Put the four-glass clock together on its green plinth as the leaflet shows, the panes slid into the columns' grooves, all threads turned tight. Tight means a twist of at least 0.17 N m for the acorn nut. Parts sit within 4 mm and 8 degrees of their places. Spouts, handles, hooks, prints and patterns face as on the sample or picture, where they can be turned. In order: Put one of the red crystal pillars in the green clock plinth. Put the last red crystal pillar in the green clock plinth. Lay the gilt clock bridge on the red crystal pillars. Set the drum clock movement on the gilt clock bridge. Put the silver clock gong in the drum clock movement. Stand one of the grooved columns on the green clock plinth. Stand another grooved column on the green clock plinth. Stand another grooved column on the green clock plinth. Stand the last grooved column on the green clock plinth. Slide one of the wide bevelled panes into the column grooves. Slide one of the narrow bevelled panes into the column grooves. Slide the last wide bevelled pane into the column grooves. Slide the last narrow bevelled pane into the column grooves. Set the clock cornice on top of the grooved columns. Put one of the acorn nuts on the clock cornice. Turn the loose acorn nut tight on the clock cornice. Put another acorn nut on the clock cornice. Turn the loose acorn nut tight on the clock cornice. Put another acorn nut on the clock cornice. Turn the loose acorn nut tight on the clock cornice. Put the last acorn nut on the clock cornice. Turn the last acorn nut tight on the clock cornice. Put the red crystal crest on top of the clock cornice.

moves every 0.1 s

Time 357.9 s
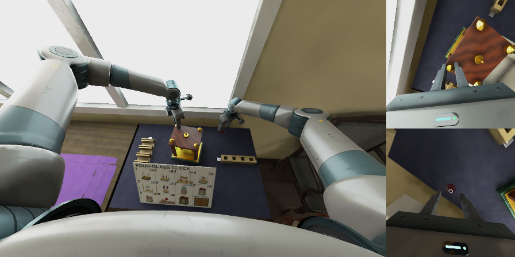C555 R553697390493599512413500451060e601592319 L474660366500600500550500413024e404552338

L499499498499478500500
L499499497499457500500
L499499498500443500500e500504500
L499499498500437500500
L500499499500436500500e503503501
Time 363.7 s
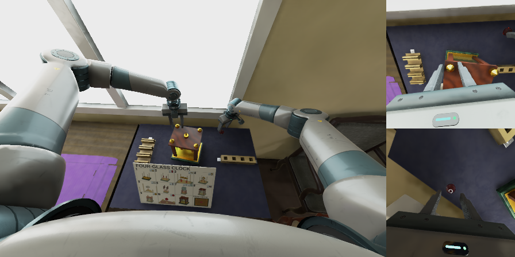C555 R553698390493599512413500451060e600593319 L474661366500600500600500505046e404554338

hold
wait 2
L500487499
L499475499
L495466498
L487468495
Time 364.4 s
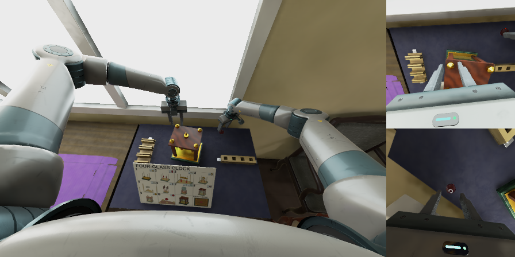C555 R553698390493599512413500451060e600593318 L473654366500600500600500505046e402550337

L472474492
L457483489
L445494486499500500500e455494478
L439503485e454498475
L437507485
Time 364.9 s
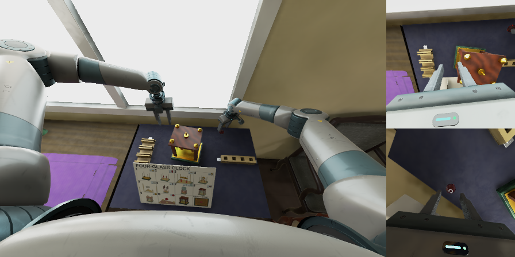C555 R553698390493599512413500451060e601593319 L455648362500600500600500505046e385545329

L437510484
L440510484
L443510485
L453507487
L464505490e479502480
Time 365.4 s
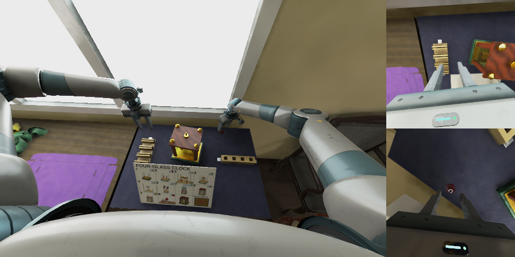C555 R553698390493599512413500451060e601593319 L429652355500600500600500505046e365547313

L480502494e490500490
Le498499498
hold
L501499499
hold
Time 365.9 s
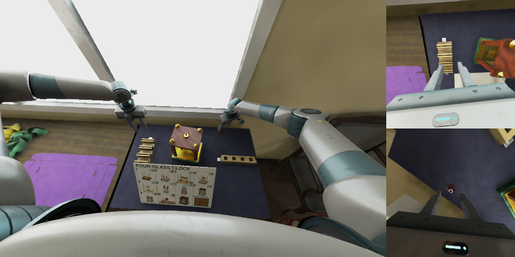C555 R553698390493599512413500451060e600593319 L423653354500600500600500505046e361547310

R500500498
R501510498
R501521499
R501529499
R500529499
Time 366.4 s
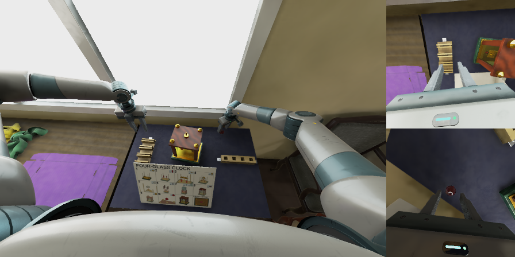C555 R553704391493599512413500451060e597597318 L423653354500600500600500505046e361547310

R501523499
R500517498
hold
R500503498
hold
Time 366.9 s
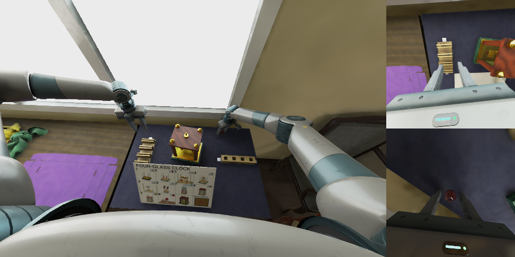C555 R553712391493599512413500450060e593601318 L423653354500600500600500505046e362547310

hold
hold
R501499499
R502499499
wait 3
R501499498500500500460
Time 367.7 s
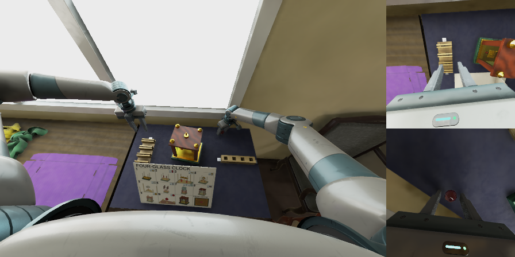C555 R553712391493599512413500451060e593601318 L423653354500600500600500505046e361547310

R501499498500500500460
R501499498500500500460
R501499499500500500490
R500499499500500500490
R500499499500500500490
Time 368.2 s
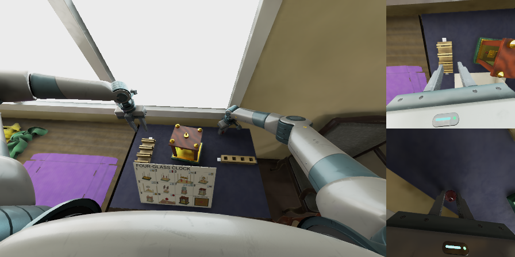C555 R553712391493599512413500451035e593601318 L423653354500600500600500505046e362547310

hold
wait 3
R500492498
R499484497
R493473494500501500500
R486465489500502500500
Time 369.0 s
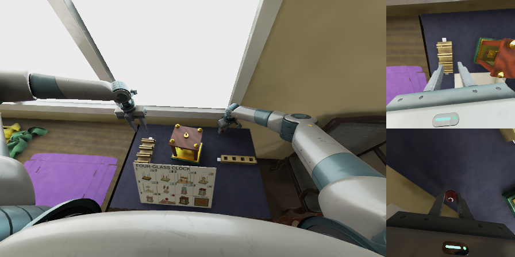C555 R552706389494599512413500451035e596598318 L423653354500600500600500505046e361547310

R477456485500503500500
R472451481500503500500
R469447479500503501500
R469447479499503501500
R469447479499504501500
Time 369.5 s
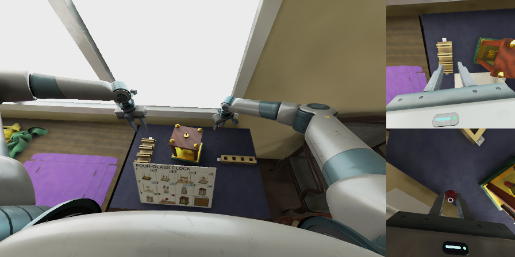C555 R539684382494599513410500455035e603588320 L423653354500600500600500505046e361547310

R469447479499504500500
R469446479499504500500e496474511
R469447479499503500500e493473512
R469447479499503500500
R469449479500503500500
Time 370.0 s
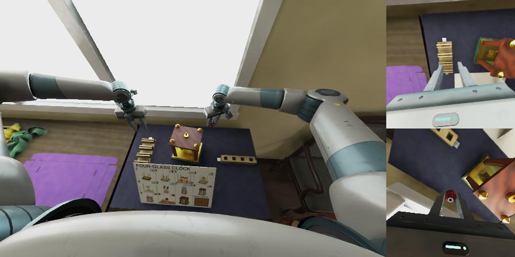C555 R525661373495599513408500461035e603576324 L423653354500600500600500505046e362547310

R469454479500504500500
R469461479500504500500
R465466476499504500500
R460467473499504500500
R456470471500505500500
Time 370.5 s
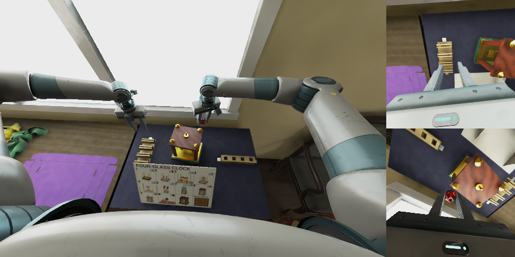C555 R509644362495599513406500467035e595569329 L423653354500600500600500505046e362547310

R455476470500505500500
R454488470500505500500
R456500471500505501500e460504509
R465512476500504501500
R477519483500503501500
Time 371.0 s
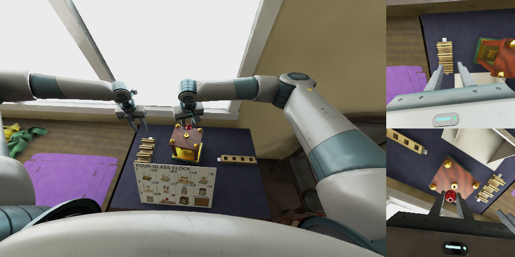C555 R490643350497599514404500474035e578568334 L424654354500600500600500505046e362547310

R489519490
R497515495
R501509498
hold
hold
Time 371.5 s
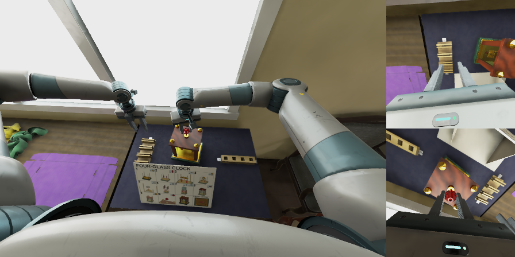C555 R488648349496599514403500475035e575573333 L424653354500600500600500505046e362547310

hold
hold
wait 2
R501500499
R500502499
R500504499
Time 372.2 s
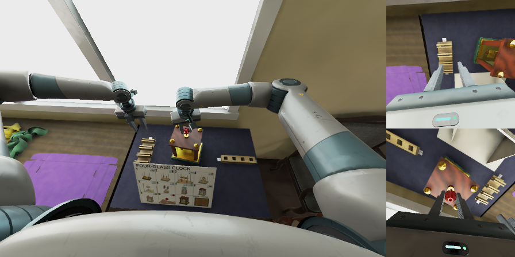C555 R488649349496599514403500475035e575573333 L424653354500600500600500505046e362547310

R500505499
R501505499
R501505498
R501505498
R501505498
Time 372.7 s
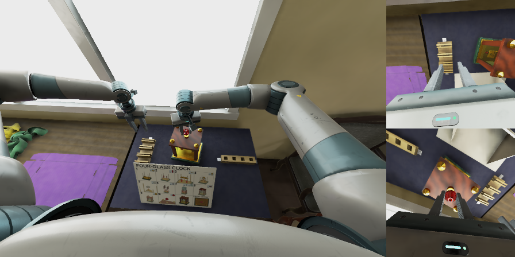C555 R488652349496599514403500475035e575575333 L424653354500600500600500505046e362547310

R501505499
R501505499
R501505499
R501505499
R501505499
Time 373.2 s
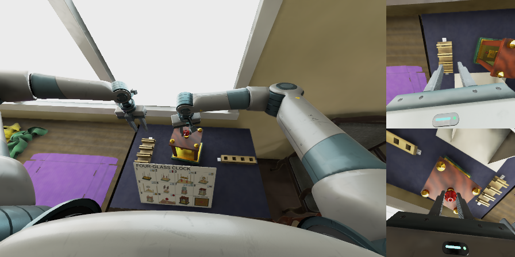C555 R488655349496599514403500475035e575576332 L424653354500600500600500505046e362547310

R501505499
R501504498
hold
hold
R501500499500500500540
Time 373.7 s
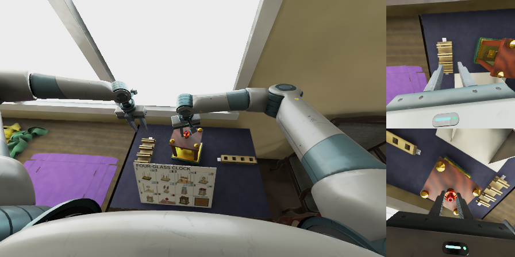C555 R488656349496599514403500475036e575577332 L424653354500600500600500505046e362547310

R501500499500500500540
R501500499500500500530
hold
R501497499
R501486499
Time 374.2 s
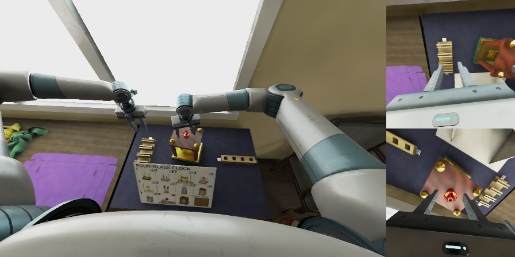C555 R488656349496599514403500475080e575577332 L424654354500600500600500505046e362547310

R501474499
R503466498
R508465495
R519470490498500499500
R532476484497500499500
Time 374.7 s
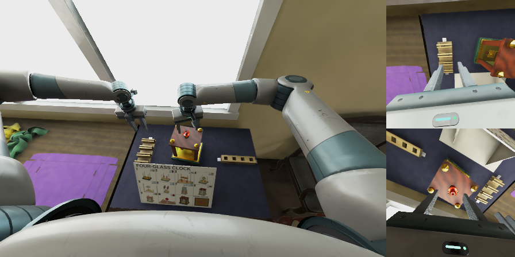C555 R492642347497599513403500475080e578570333 L424654354500600500600500505046e362547310

R545488478496500499500e541491492
R554499475496500499500e550497487
R558506473496500499500e552501483
R559510472496500499500e552505479
R558511471495500498500e552504477
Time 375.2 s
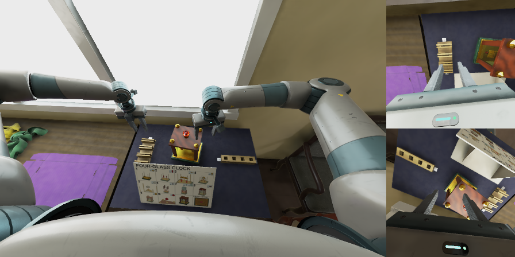C555 R516643337498600507403500474080e599568328 L424653354500600500600500505046e362547310

R558512472495500498500e551503474
R556511473495500498500
R553511474496500499500
R544509478496500499500
R533506483
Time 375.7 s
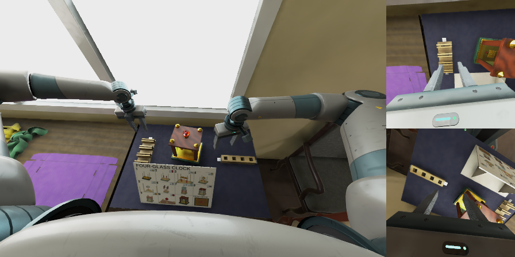C555 R538648326499600501403500474080e621570315 L423653354500600500600500505046e361547310

R519503490
hold
hold
hold
R501499499
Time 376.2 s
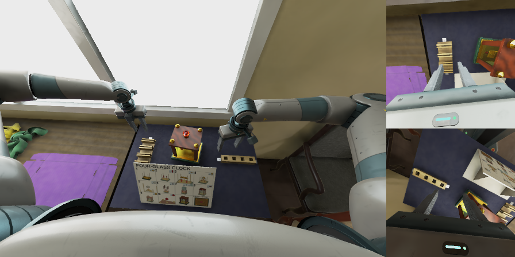C555 R542649325500600500403500474080e625570312 L423653354500600500600500505046e362547310

hold
hold
hold
hold
hold
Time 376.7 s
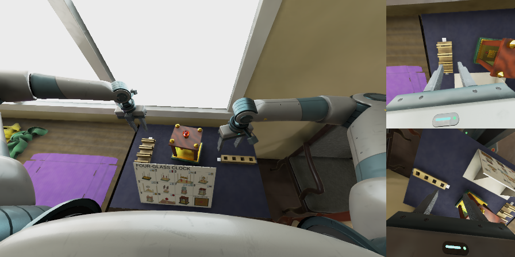C555 R542649325500600500403500474080e625570312 L423653354500600500600500505046e361547310

hold
hold
hold
hold
hold
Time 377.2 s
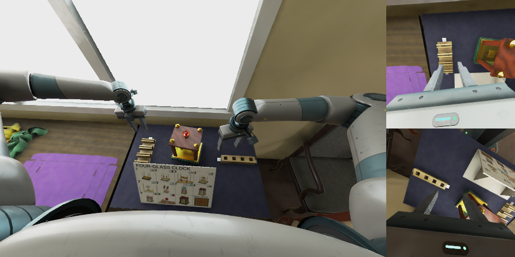C555 R542649325500600500403500474080e625570312 L423653354500600500600500505046e361547310

done
